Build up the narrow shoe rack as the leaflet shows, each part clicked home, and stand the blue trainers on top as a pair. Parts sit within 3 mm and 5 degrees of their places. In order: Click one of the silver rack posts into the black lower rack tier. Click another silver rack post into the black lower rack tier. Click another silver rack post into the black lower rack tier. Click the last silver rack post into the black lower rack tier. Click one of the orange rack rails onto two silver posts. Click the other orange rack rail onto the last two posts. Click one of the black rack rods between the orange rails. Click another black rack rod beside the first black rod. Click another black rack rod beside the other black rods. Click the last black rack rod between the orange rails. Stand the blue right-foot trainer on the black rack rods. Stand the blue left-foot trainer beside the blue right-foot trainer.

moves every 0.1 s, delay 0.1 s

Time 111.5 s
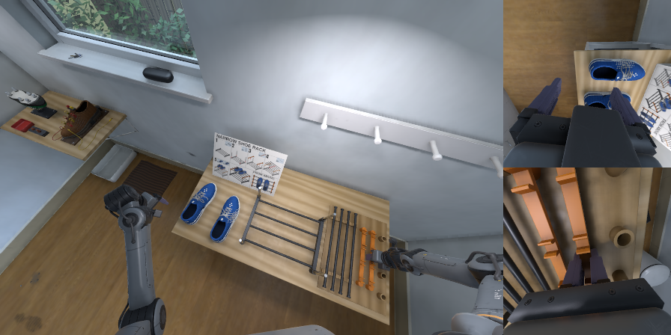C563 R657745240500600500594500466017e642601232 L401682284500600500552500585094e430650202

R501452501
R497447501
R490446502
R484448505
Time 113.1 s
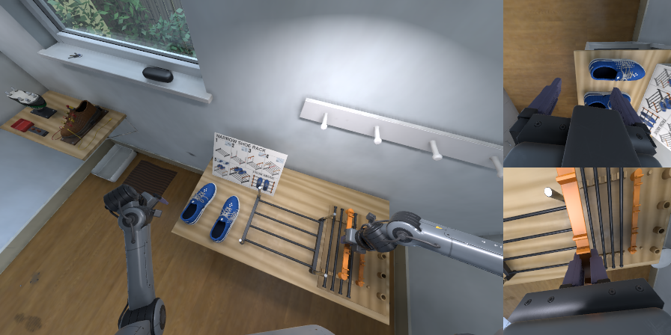C563 R597695259500600500594500466017e649579231 L401682284500600500552500585094e430650202

R448500518e479527544
R448500517e474525546
R447501517
R448501517500501500500
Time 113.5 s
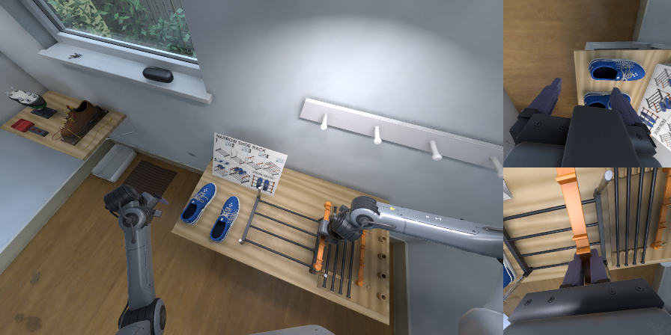C563 R571695268500600500594500466017e637591251 L401682284500600500552500585094e430650202

R448500517
R448500517
R447500517
R447500517e452512534
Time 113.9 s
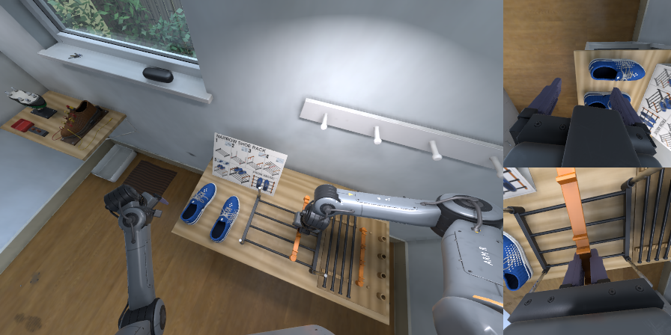C563 R550695274500600500594500465017e619600268 L401682284500600500552500585094e430650202

R448500517e449502535
R448501517e448498532
R448501517e446495528
R448500516e447495522
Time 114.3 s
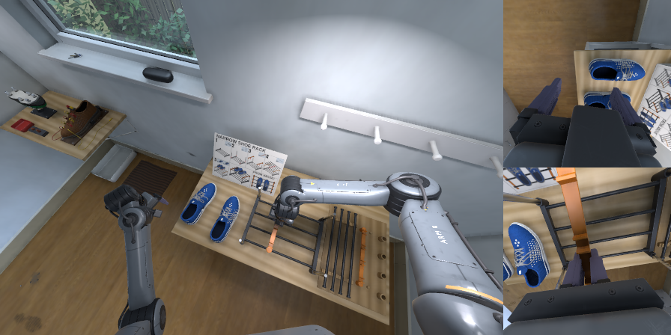C563 R527696282500600500594500465017e595600282 L401682284500600500552500585094e430650202

R449499517
R451500516
R459500513e458494508
R470500510e467489507
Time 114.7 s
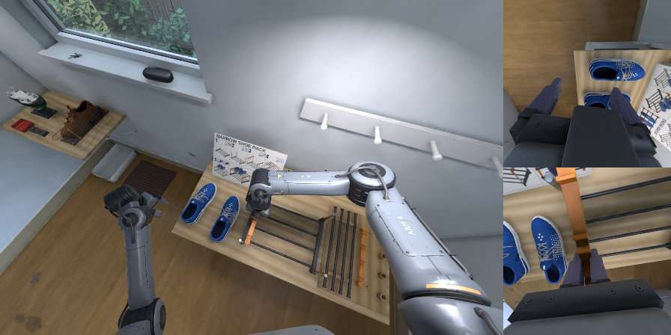C563 R506696288500600500594499465017e573599287 L401682284500600500552500585094e430650202

R485499506
R496500501
hold
hold
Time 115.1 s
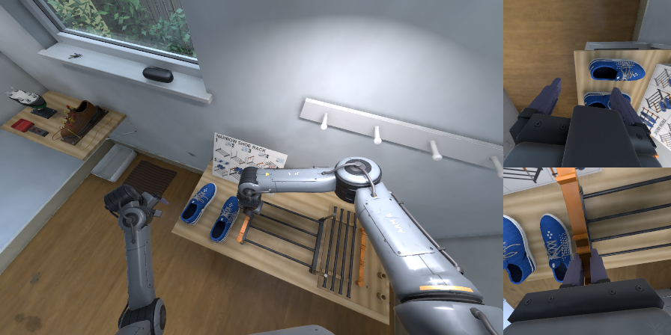C563 R502696290500600500594500465017e569598288 L401682284500600500552500585094e430650202

R500506500
R500513499
R500514499
R501513500
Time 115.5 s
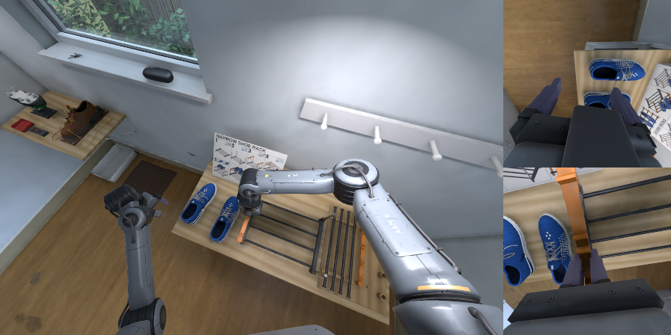C563 R502700290500600500594500465017e568600287 L401682284500600500552500585094e430650202

R501512500
R500512500
R500514500
R500516500
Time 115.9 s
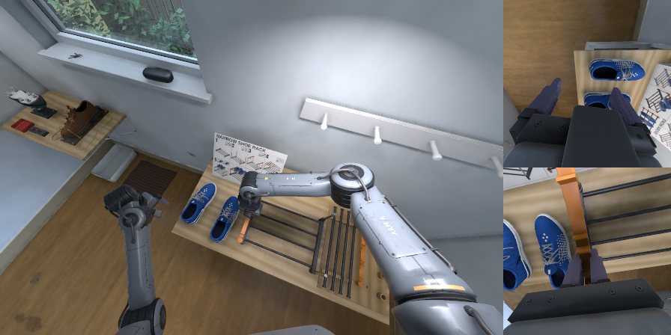C563 R502706290500600500594500465017e567603285 L401682284500600500552500585094e430650202

R500513500
R500511501
R501512500
R501511500
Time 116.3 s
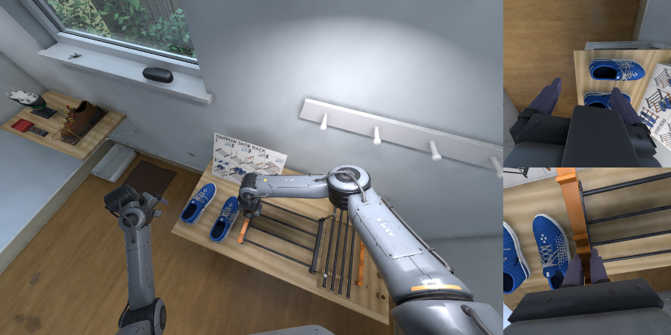C563 R501708290500600500594500465017e566604285 L401683284500600500552500585094e430650202

R501505500
R501499500
R501497501
hold
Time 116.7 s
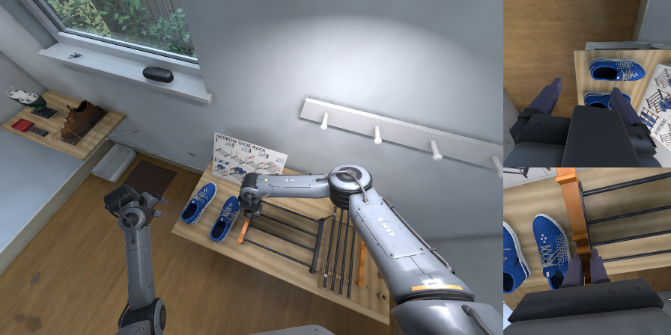C563 R502707290500600500594500465017e567604285 L401682284500600500552500585094e430650202

hold
R500498500
R500499500500499500517
hold
R500499500
hold
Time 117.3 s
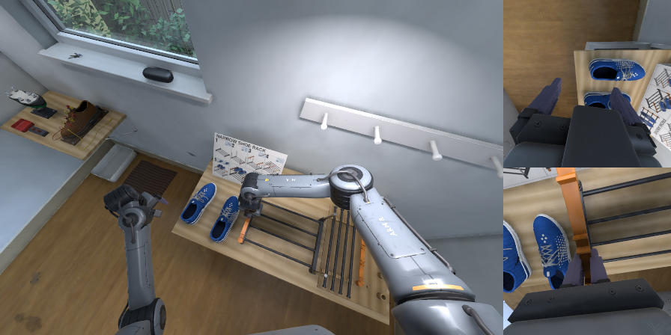C563 R502707290500600500594501465021e567604285 L401682284500600500552500585094e430650202

hold
hold
R500497500
R500482500
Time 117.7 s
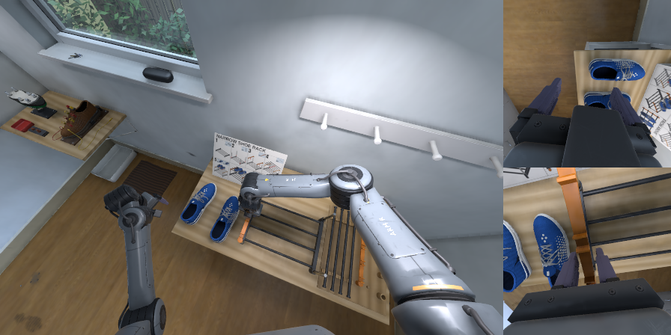C563 R502705290500600500594500466034e567603285 L401682284500600500552500585094e430650202

R504468499
R520469494
R538478488
R548489484e545488498
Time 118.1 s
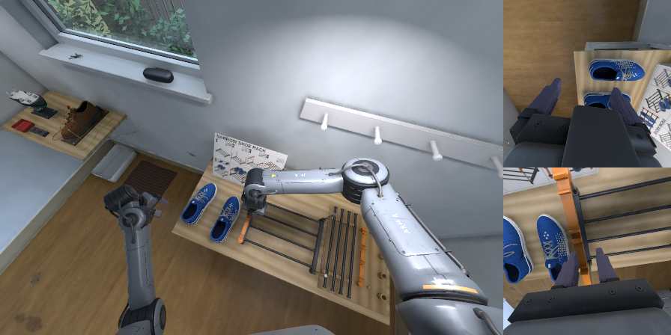C563 R511694287500600501594501466034e579597287 L401682284500600500552500585094e430650202

R550497484e547491493
R551500483
R551501483
R551501483
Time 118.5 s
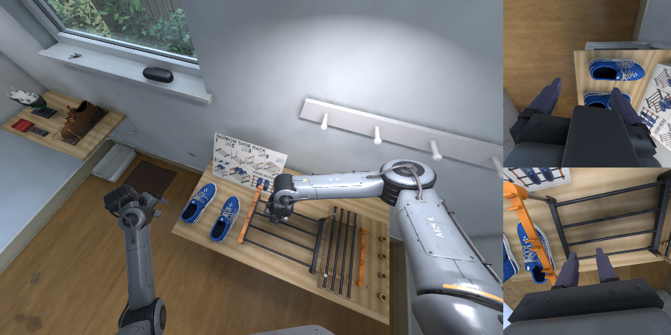C563 R533693280500600501594501466034e601594282 L401682284500600500552500585094e430650202

R550502484
R550504484
R551506483
R550507484
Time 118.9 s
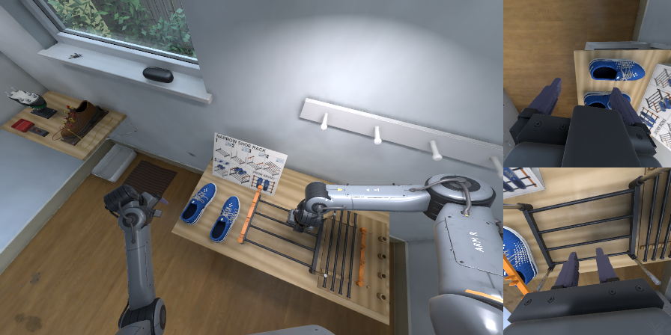C563 R556694273500600500594500466034e622591270 L401682284500600500552500585094e430650202

R549509484e537489465
R549512484e535488463
R549513485e532489460
R549515484e527489461
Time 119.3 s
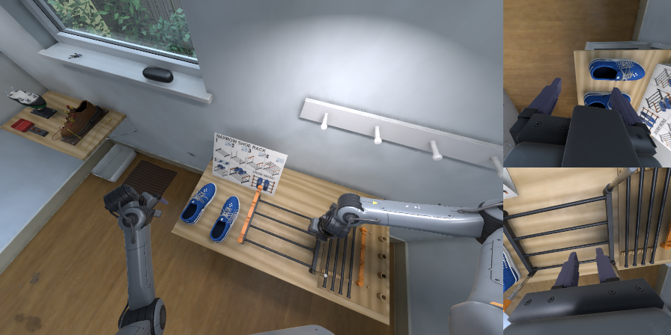C563 R578699266500600500594500466034e638586253 L401682284500600500552500585094e430650202

R548516485
R548517485
R548519484
R547520485
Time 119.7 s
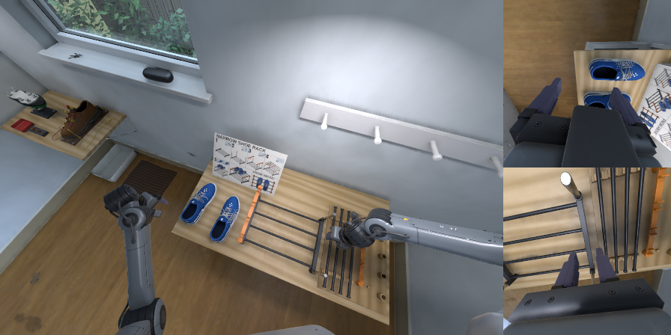C563 R599707259500600500594500466034e646582238 L401682284500600500552500585094e430650202

R546521486
R545522485
R545523485
R545523486
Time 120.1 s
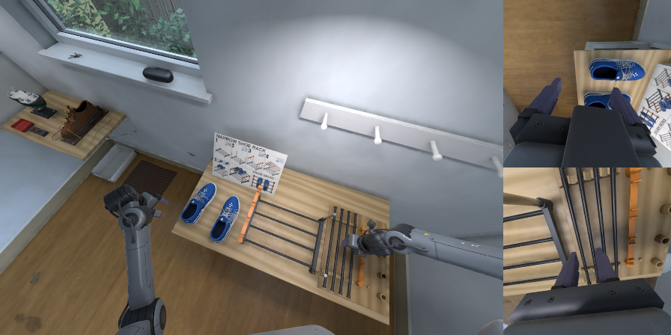C563 R620717253500600500594500466034e649580231 L401682284500600500552500585094e430650202

R545523486
R544523486
R542522486
R534518489
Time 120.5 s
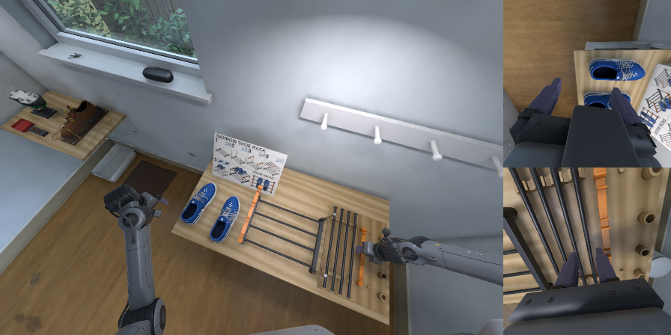C563 R639727246500600500594500466034e648584231 L401682284500600500552500585094e430650202

R525513492
R513507496
R504502498
hold
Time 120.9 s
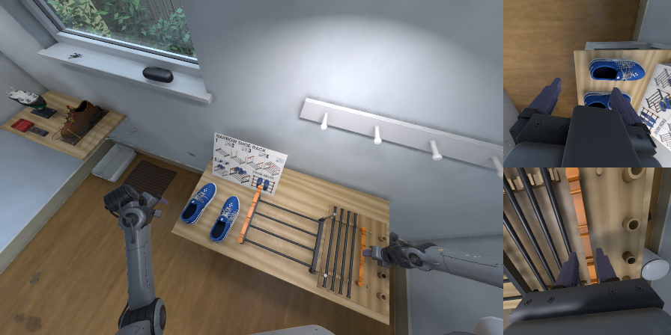C563 R646731244500600500594500466034e647586231 L401682284500600500552500585094e430650202

hold
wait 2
R500520501
R500539501
R497542500
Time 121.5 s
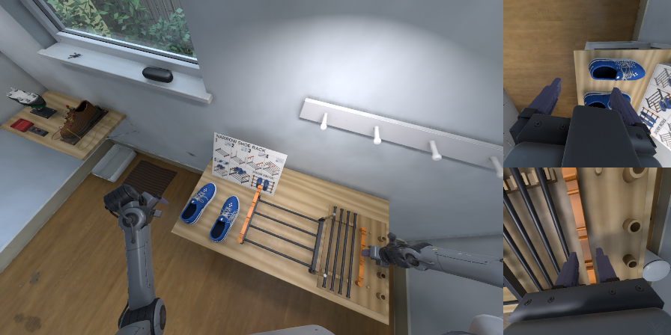C563 R646739245499600500594501466034e644594235 L401682284500600500552500585094e430650202

R499533500
R501519500
hold
hold
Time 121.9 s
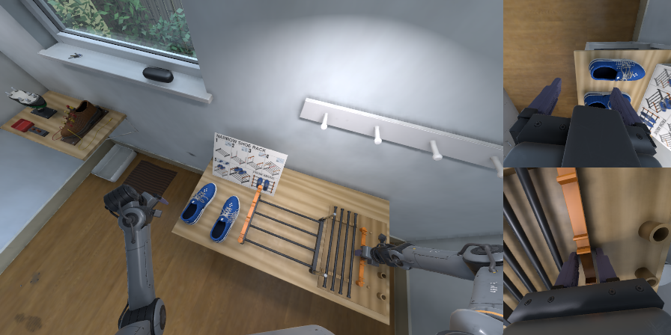C563 R646749244500600500594500466034e639604237 L401682284500600500552500585094e430650202

hold
R499500500500500500466
hold
R500500500
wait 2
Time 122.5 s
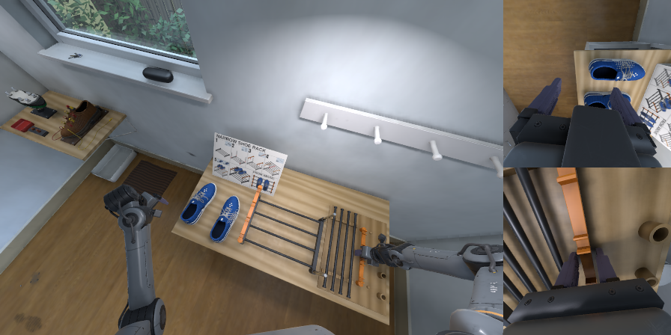C563 R646749245500600500594500466018e639604237 L401682284500600500552500585094e430650202

hold
R500497500
R501483500
R501467500
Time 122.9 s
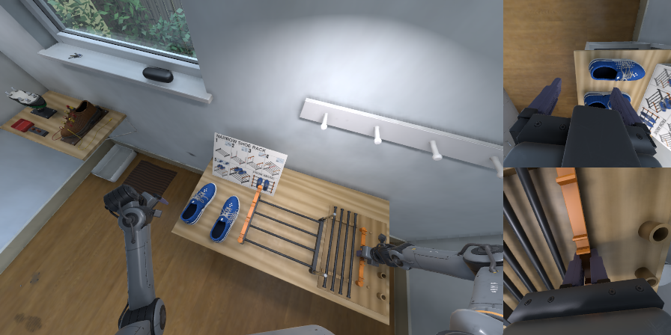C563 R646747244500600500594500466017e641600237 L401682284500600500552500585094e430650202

R500456501
R497451501
R493451501
R488452502
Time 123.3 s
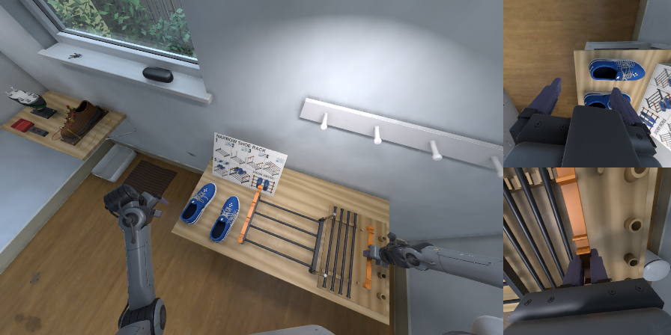C563 R645725245500600501594500466017e649581228 L401682284500600500552500585094e430650202

R481454504
R475457506
R468463508
R462469509
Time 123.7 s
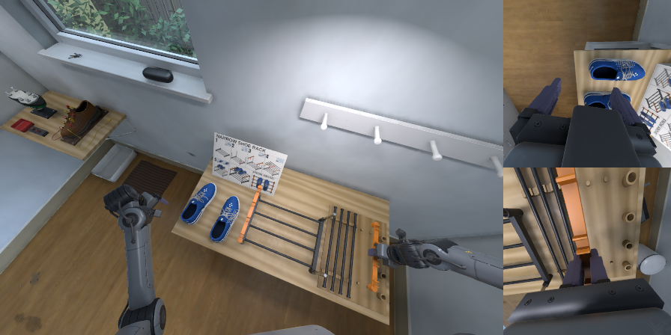C563 R636707247500600501594500466017e653569217 L401682284500600500552500585094e430650202

R457476510499501500500
R454482511
R452488512500500500500
R452492512
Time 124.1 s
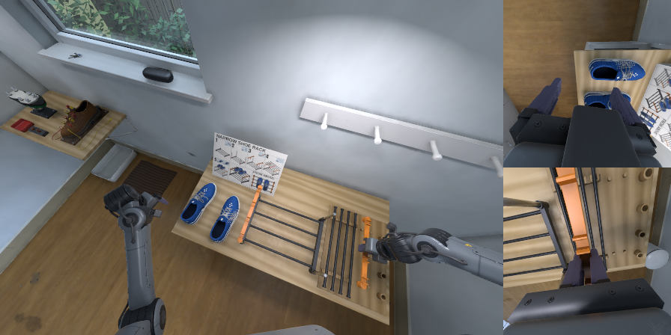C563 R614697252500600500594500465017e652570220 L401682284500600500552500585094e430650202

R452496511
R454499510
R462500508
R472500507e491512525
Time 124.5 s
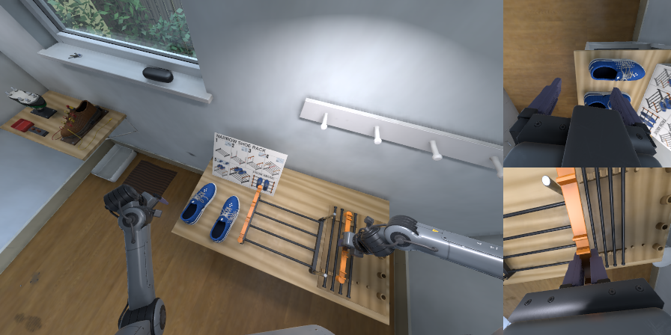C563 R594696256500600500594500465017e649579232 L401682284500600500552500585094e430650202

R486500504
hold
hold
hold
